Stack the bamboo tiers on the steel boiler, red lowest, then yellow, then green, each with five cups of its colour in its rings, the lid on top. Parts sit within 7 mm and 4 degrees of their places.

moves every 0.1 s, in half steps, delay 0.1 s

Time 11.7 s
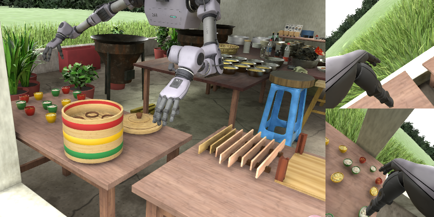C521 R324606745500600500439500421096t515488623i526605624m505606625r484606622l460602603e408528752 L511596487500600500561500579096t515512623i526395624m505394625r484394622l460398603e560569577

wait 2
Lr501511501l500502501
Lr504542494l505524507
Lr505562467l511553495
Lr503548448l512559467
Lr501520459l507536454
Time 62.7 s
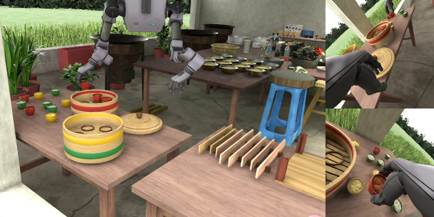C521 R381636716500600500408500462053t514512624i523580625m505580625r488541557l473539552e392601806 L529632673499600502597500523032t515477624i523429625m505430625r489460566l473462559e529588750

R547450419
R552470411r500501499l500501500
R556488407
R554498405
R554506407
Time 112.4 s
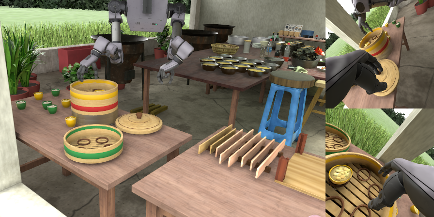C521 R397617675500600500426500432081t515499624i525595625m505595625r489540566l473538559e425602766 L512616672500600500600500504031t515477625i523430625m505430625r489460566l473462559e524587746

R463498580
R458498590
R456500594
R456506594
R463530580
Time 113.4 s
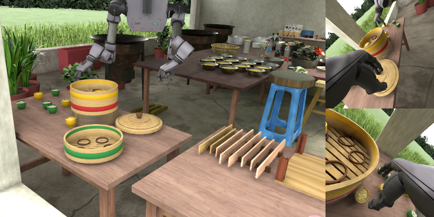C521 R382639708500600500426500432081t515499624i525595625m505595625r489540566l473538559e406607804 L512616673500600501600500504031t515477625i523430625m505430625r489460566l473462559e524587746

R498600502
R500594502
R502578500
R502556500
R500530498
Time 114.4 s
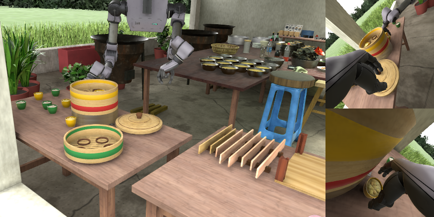C521 R382662708500600500426500432080t515499624i525595625m505595625r489540566l473538559e409607806 L512616673500600501600500504031t515477625i523430625m505430625r489460566l473462559e524587746

R500536498t500509500i499492500m500492500
R502538500t500510500i499490500m500490500
R500530500t500511500i499489500m500489500
R500516500t500510500i499489500m500489500
Rt500503500i500499500m500499500
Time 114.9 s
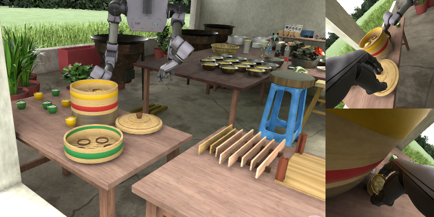C521 R382670708500600500426500432055t515511624i524582625m505581625r489540566l473538559e409607805 L512616673500600501600500504031t515477625i523430625m505430625r489460566l473462559e524587746

Rt501510499i500498500m500499499r500500498l500500498
Rt502517498i500495499m500496498r500500497
R500496500i500493499r500500497l500500497
R500484500t501518498i499489499m500491499r500500497
R500462500r500500497l500500498
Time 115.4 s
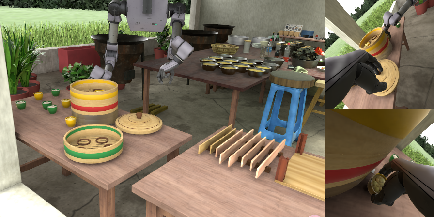C521 R382669708500600500426500432053t515514624i524582625m505582625r489540563l473538556e409607805 L512616673500600501600500504031t515477625i523430625m505430625r489460566l473462559e524587746

R500440500r500500497l500500498
R498414500i499490499r500501497l500500498
R498402500
R500394498r500501497l500501498
R500392498
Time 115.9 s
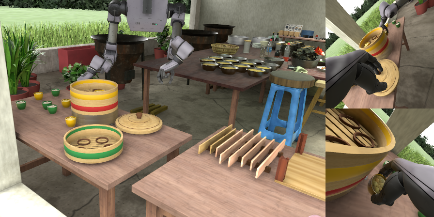C521 R382647708500600500426500432053t514513624i524581625m505581625r488541558l473538553e407607806 L512616673500600501600500504031t515477625i523430625m505430625r489460566l473462559e524587746

R500390498
R500392500r500501499l500501499
R500394498
R501398490500498500500
R507418463500490500500t502518497l500501499
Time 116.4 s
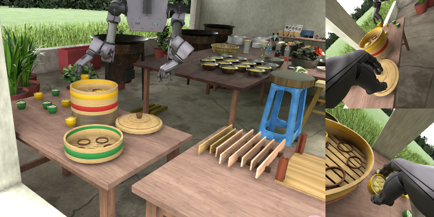C521 R382622708500600500426500432053t514513624i524581625m505581625r488542556l472539552e404607801 L512616673500600501600500504031t515477625i523430625m505430625r489460566l473462559e524587746

R512442433500480500500
R520470408500472500500
R521492400500468500500
R519514404500468500500
R518534412500472500500
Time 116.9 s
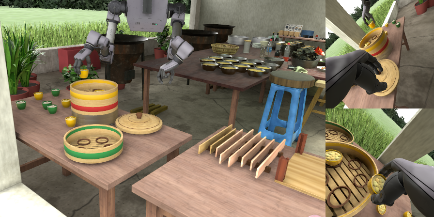C521 R386612685500600500445500416053t514513624i524581625m505581625r488543556l472540551e405604776 L512616673500600500600500504031t515477625i523430625m505430625r489460566l473462559e524587746

R512560437500482500500
R507578467498490500500
R503576490
R502560498498498500500
R500534498
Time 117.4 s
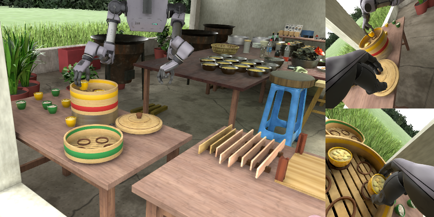C521 R388629676500600500454500411053t515513624i524581625m505581625r488543556l472540551e408604775 L512616673500600501600500504031t515477625i523430625m505430625r489460566l473462559e524587746

R500512498
hold
hold
R500508502t502514499i499493500m500494499
R500514504t501505500i500498500m500498500
R500512504t500499500i500500499m500501500
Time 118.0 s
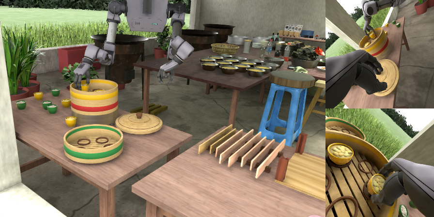C521 R388632676500600500454500411053t515513624i524581625m505581625r488543556l472540551e408605776 L512616673500600501600500504031t515477625i523430625m505430625r489460566l473462559e524587746

Ri500501500
Rt500499500m500501500
R500500500i500501500m500501500
R500494500t500497500i500503500m500503500
R500482500t500494500i501506500m500506500r500499503l500499502
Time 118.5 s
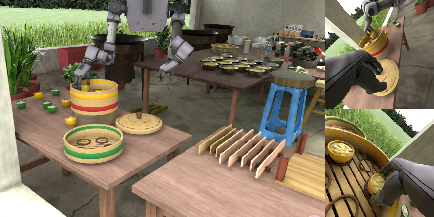C521 R388633676500600500454500411057t515511624i524584625m505583625r488543556l472540551e408605777 L512616673500600501600500504031t515477625i523430625m505430625r489460566l473462559e524587746

R496458500t500491500i501508500m500509500r500498506l500499504
R488436499t500490500i501509500m500509500r500498506l500499504
R460434500500496500500i500505500r500499506l500499505
R426444501500494500500t500497500r500500504l500499504
R400468507500492500500r500500503l500499503
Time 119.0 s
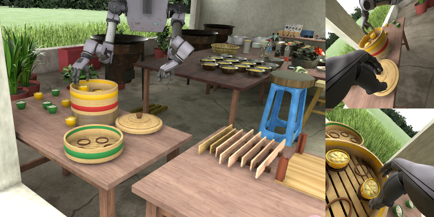C521 R383620676500600499455500411080t515499624i525594625m505594626r489540564l473538557e397602774 L512616672500600501600500504031t515477625i523430625m505430625r489460566l473462559e524587746

R391492512500492500500l500499502
R391518518500492500500
R394532522500492500500
R400538527500492500500
R399542533500492500500
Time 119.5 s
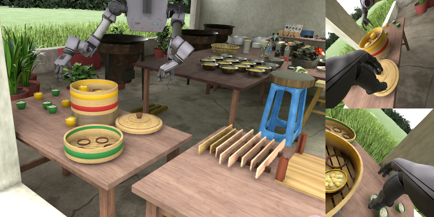C521 R355622681500600500462500407080t515499624i525594625m505595625r489540566l473537559e365589785 L512616673500600501600500504031t515477625i523430625m505430625r489460566l473462559e524587746

R401544539500492500500
R405544543500490500500
R408546549500490500500
R411544554498492500500
R413544562498492500500
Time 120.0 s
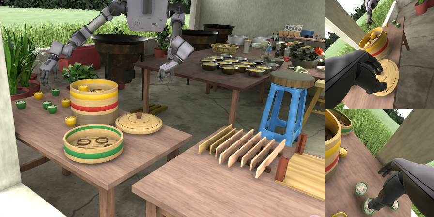C521 R330633692500600500470500405080t515499624i525594625m505595625r489540566l473537559e348572797 L512616673500600501600500504031t515477625i523430625m505430625r489460566l473462559e524587746

R420542566500492500500
R424544569500492500500
R428544575500492500500
R433544582500492500500
R437542584500492500500
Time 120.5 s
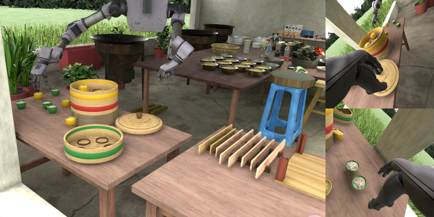C521 R309645710500600500477500403080t515499624i525594625m505595625r489540566l473537559e341560803 L512616673500600501600500504031t515477625i523430625m505430625r489460566l473462559e524587746

R440542588500492500500
R444540591502492500500
R452540589502492500500
R459538580500492500500
R472540563500494500500
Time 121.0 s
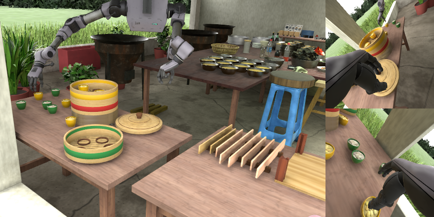C521 R294656734500600500484500401080t515499624i525594625m505595625r489540566l473537559e339556804 L512616673500600501600500504031t515477625i523430625m505430625r489460566l473462559e524587746

R484540540500496500500
R496526518
R501510506
hold
hold
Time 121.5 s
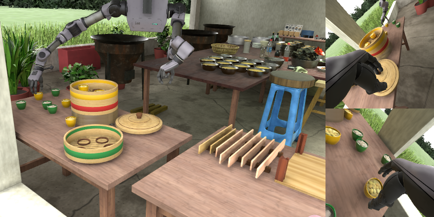C521 R291662741500600499487499401080t515499624i525594625m505595625r489540566l473537559e342562802 L512616673500600501600500504031t515477625i523430625m505430625r489460566l473462559e524587746

R500520498t500502500i500498500m500499500
R498538498502498500500t500505500i500495500m500495500
R502540498t500508500i499492500m500492500
R502530498t500510500i499490500m500490500
R500516500t500511500i499490500m500489500
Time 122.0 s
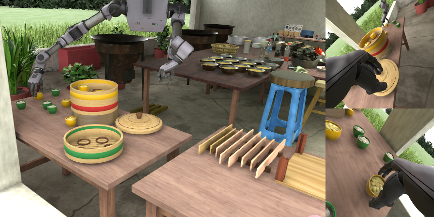C521 R291669741500600500488500401067t515505624i524587625m505588625r489540566l473537559e347570795 L512616673500600500600500504031t515477625i523430625m505430625r489460566l473462559e524587746

Rt500511500i499490500m500489500
Rt500502500i500499500m500499500
Rt501508500i500497500m500498499r500500498l500501498
R500494500t501515498i500494499m500495498r500500497l500500497
R500484498t501516498i499493499m500493498r500500497
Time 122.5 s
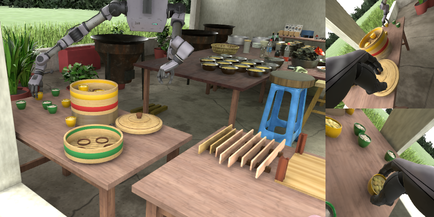C521 R291670741500600501488501401054t515512625i524581626m505581625r489540565l473538558e347570795 L512616673500600501600500504031t515477625i523430625m505430625r489460566l473462559e524587746

R507466485500496500500t501518497i499490499m500491498r500500497l500500498
R519450468500492500500i499489499m500490498r500500497l500500498
R539444446500486500500r500500497l500500498
R554446433498482500500r500501497l500500498
R562448426498482498500
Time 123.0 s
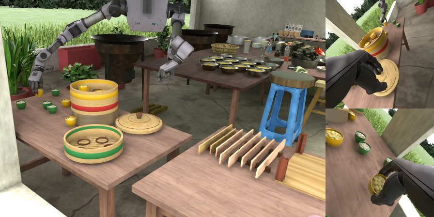C521 R297659733500600501495501400053t514512624i523580625m505580625r489540560l473538555e341560802 L512616673500600501600500504031t515477625i523430625m505430625r489460566l473462559e524587746

R562448428500480498500r500501498l500501498
R564448430500478500500
R566448432500478500500t502518498r500501498l500501498
R570446435500480500500
R573444437500478500500
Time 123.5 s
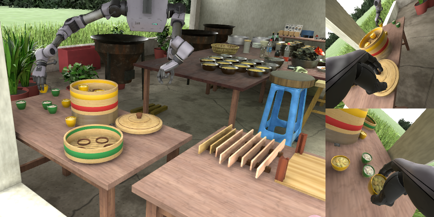C521 R314646715500600501514501401053t514512624i523580625m505580625r488542556l473539552e338554800 L512616673500600501600500504031t515477625i523430625m505430625r489460566l473462559e524587746

R575444443500478498500r500501500l500501499
R575446447498478498500
R582444448498478500500
R582446454500478500500
R585444458500478498500
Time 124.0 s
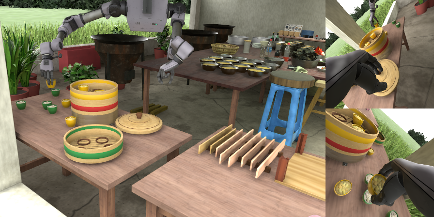C521 R334631700499600500533501406053t515512624i523580625m505580625r488543556l472540551e338554796 L512616673500600501600500504031t515477625i523430625m505430625r489460566l473462559e524587746

R585444462500478498500
R585446468500478498500
R588446472500478500500
R594448475500478500500
R598454477500478500500
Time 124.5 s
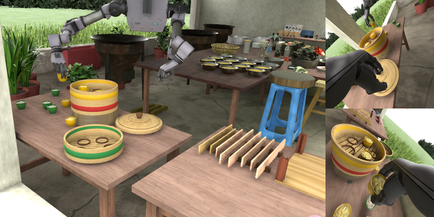C521 R357617691499600500552501414053t515512624i523580625m505580625r488543556l472540551e343563791 L512616673500600501600500504031t515477625i523430625m505430625r489460566l473462559e524587746

R601472483500476498500
R603486487500476498500
R608496492500476500500
R608504496500476500500
R602520501500478500500
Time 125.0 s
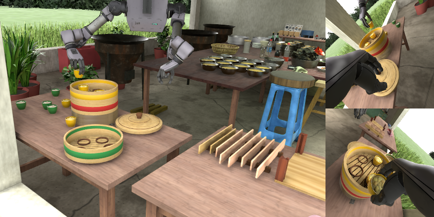C521 R385611687499600500569500428053t515512624i523580625m505580625r488543556l472540551e362585780 L512616673500600501600500504031t515477625i523430625m505430625r489460566l473462559e524587746

R595538505500480500500
R579558507500484500500
R561570507502488498500
R533566505502492500500
R512554503500496500500
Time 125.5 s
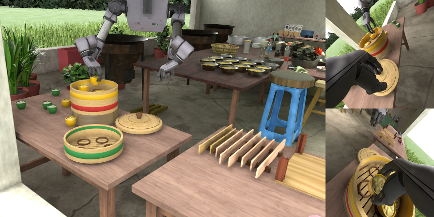C521 R406625689500600501579500439053t515512624i523580625m505580625r488543556l472540551e387600778 L512616673500600501600500504031t515477625i523430625m505430625r489460566l473462559e524587746

R502532500
hold
hold
hold
hold
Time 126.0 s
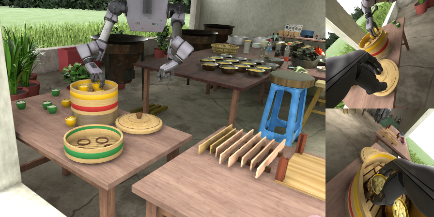C521 R407631689500600500580500440053t515512624i523580625m505580625r488543556l472540551e388600779 L512616673500600501600500504031t515477625i523430625m505430625r489460566l473462559e524587746

hold
R500508500t501509500i500495500m500496500
R500514500t499500500i500499500m500499500
R500512502t500499500i500501500m500501500
hold
Ri500501500m500501500
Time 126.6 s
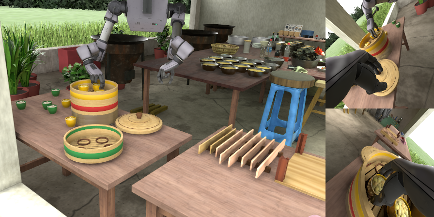C521 R407633689500600500580500440057t514510624i524581625m505582625r488543556l472540551e389601780 L512616673500600501600500504031t515477625i523430625m505430625r489460566l473462559e524587746

R500498498t500499500i500501500m500501500
R500490500t500495500i501505500m500505500
R500480500t501492500i501508500m500508500r500498504l500499504
R500460500t501491500i501510500m500510500r500497506l501498506
R496442500t500493500i501508500m500508500r500497507l500498506
R475434508r500499505l500499504
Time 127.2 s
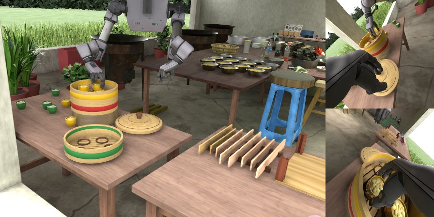C521 R407628689500600500580500440072t515503625i524590626m505590625r488541560l473538554e387600779 L512616673500600501600500504031t515477625i523430625m505430625r489460566l473462559e524587746

R448440521r500500504l500500503
R421464531
R409490536
R401500541
R399504541
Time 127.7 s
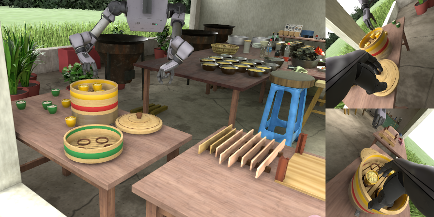C521 R390617696500600500580500440081t515498624i525594626m505595625r489540566l473538559e354579789 L512616673500600501600500504031t515477625i523430625m505430625r489460566l473462559e524587746

R399508539
R405518537
R421542531
R434570524
R450588521
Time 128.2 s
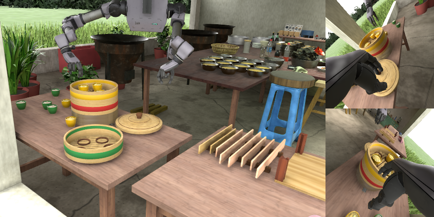C521 R367621705500600500580500440081t515498624i525594626m505595625r489540566l473538559e338552795 L511616673500600501600500504031t515477625i523430625m505430625r489460566l473462559e525587746

R456592520
R455592518498502502500
R455594516
R459592518500500502500
R465582513
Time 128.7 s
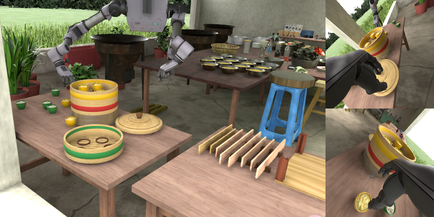C521 R354646710500600500579500439081t515498624i525594626m505595625r489540566l473538559e346569797 L512616673500600501600500504031t515477625i523430625m505430625r489460566l473462559e524587746

R473570509
R482556506
R494532503
hold
hold
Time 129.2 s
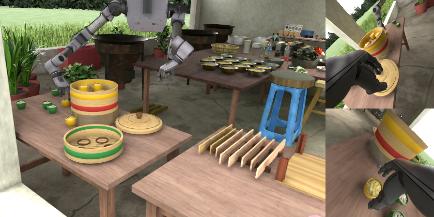C521 R349662712500600500579500439081t515498624i525594626m505595625r489540566l473538559e355580792 L512616673500600501600500504031t515477625i523430625m505430625r489460566l473462559e524587746

hold
hold
hold
R498520500t500503500i500497500m500497500
R498538500500500498500t500506500i499494500m500493500
R502540500t500509500i499491500m500490500
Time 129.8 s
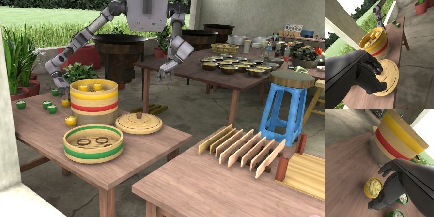C521 R348665712500600500579500439077t515500625i525593626m505593625r489540566l473538559e357582790 L511616673500600501600500504031t515477625i523430625m505430625r489460566l473462559e524587746

R502530500t500510500i499490500m500489500
R500516500t500511500i499490500m500490500
Rt500510500i499494500m500495500
Rt500498500i500499500m500501500
Rt501505499i500498499m500497499r500500499
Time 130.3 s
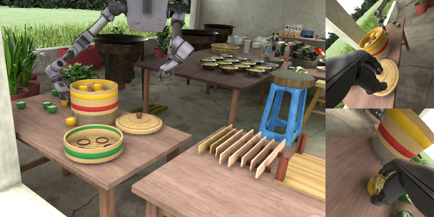C521 R348670712500600500579500439055t515511625i524581626m505581626r489540566l473538559e359584788 L512616673500600501600500504031t515477625i523430625m505430625r489460566l473462559e524587746

R500494500t501512499i500494500m500493499r500500497l500500498
R502484500t501518498i499492499m500491498
R503460494r500500497l500500497
R509438485t501518498i499490499m500490498r500500497
R518416474l500500498
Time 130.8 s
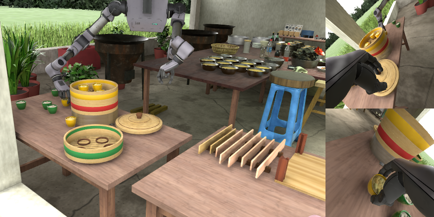C521 R349666712500600500579500439053t515512624i523580625m505580625r489540563l473538557e357582790 L512616673500600501600500504031t515477625i523430625m505430625r489460566l473462559e524587746

R527406467r500500497l500500498
R533400461l500500498
R533402461t502519498r500501497l500501498
R530400459
R530402459r500501498l500501498
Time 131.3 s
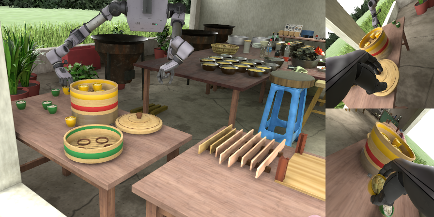C521 R357639702500600500579500439053t515511624i523579625m505579625r488541558l473538553e347571792 L512616673500600501600500504031t515477625i523430625m505430625r489460566l473462559e524587746

R532402459
R534406459
R542416450r500502499l500501499
R549432437
R559458424
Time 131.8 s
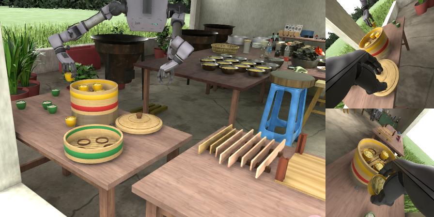C521 R366615690500600500579500439053t515511624i523579625m505579625r488543556l472539551e349571782 L511616673500600501600500504031t515477625i523430625m505430625r489460566l473462559e524587746

R567482416
R571500415
R570506413
R569518415
R565534420
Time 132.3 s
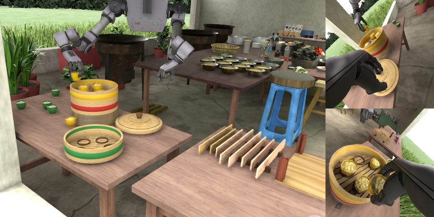C521 R382612670501600500579499439053t515511624i523579625m505579625r488543556l472540551e372584760 L512616673500600500600500504031t515477625i523430625m505430625r489460566l473462559e524587746

R554558437
R538574454
R522574474
R511562487
R502536496
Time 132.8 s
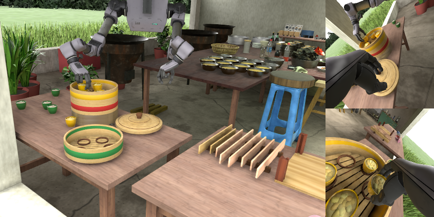C521 R395627655501600500579500439053t515512624i523579625m505579625r488543556l472540551e393585745 L512616673500600501600500504031t515477625i523430625m505430625r489460566l473462559e524587746

R498514500
R498502500
hold
R500500500t500514499i500493500m500493499 Lt500501500i500499500m500499500
R500508498t500505500i500498500m500498500 Lt500505500i500495500m500495500
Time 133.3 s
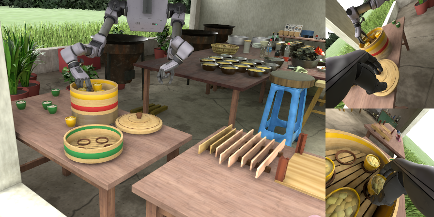C521 R395631655500600500579500439053t515511624i523579626m505580625r488543556l472540551e393585745 L512616673500600501600500504032t515477625i523430625m505430625r489460566l473462559e524587746

R500514498t500499500i500501500m500501500 Lt500508500i501492500m500492500
R500510498 Lt500510500i501490500m500490500
R500504500i500501500 Lt500511500i501490500m500489500
Rt500499500i500501500m500501500 Lt500511500i501489500m500489500
R500498500t500497500i500503500m500503500 Lt500511500i501489500m500489500
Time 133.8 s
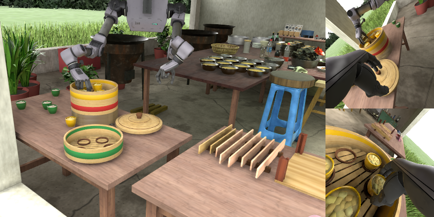C521 R395633654500600500579500439057t515509625i524581626m505581625r488543556l472540551e393585745 L512616673500600501600500504058t515489625i524417625m505416625r489460566l473462559e524587746

R500492500t500494500i501507500m500507500r500499503l500499502 Lt500510500i501490500m500491500
R500484500r500497506l500499504 L504500502
R500482500t500498500r500497507l500499505 L524500516504494502500i500498500
R500484500r500499506l500499505 L547500532508486503500
R502482502r500500504l500499504 L571502548512482503500
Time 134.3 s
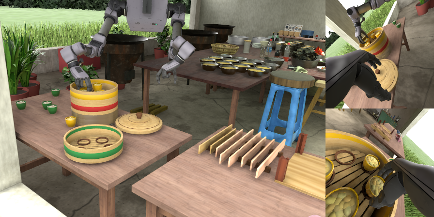C521 R395629654500600500579500439069t515504625i524588626m505588625r489540563l473538557e393585745 L516616676499600503600501509080t515501625i525406625m505406625r489460566l473462559e529589749

R500480502 L583502555514480505500
R500478500 L590502558514478505500
R500476500r500500501l500500501 L590502558514476505500
R500474500 L590502560516476505500
R500474500 L590502560517476507500
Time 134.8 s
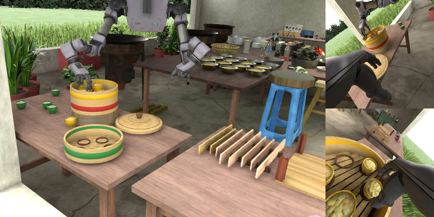C521 R395623654500600500579500439069t515504625i524588626m505588625r489540566l473538559e392584745 L539616691493599515596502529080t515501625i525406625m505406625r489460566l473462559e555594763

R500476500 L592502560517476507500
R502480500 L590502558514478505500
R500480498 L587504556514478505500
R500484500 L577502551512480505500
R500484500 L564502542510482503500
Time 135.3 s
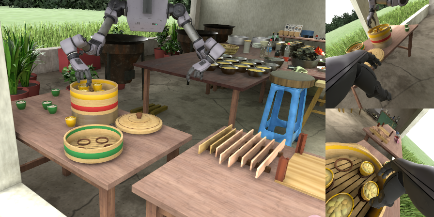C521 R395618654500600500579500439069t515504625i524588626m505588625r489540566l473538560e391583744 L562617707485595526588501548080t515501625i525406625m505406625r489460566l473462559e584586782

R500486500 L549500534508486503500
L528500518
hold
L500502500
hold
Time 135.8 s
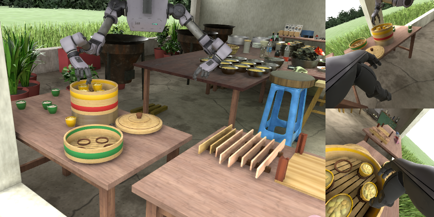C521 R395616654500600500579500439069t515504625i524588626m505588625r489540566l473538560e391583744 L568617711481594529584500554080t515501625i525406625m505406625r489460566l473462559e592580788

hold
B501501497
B503503491
B505504483
B507506476
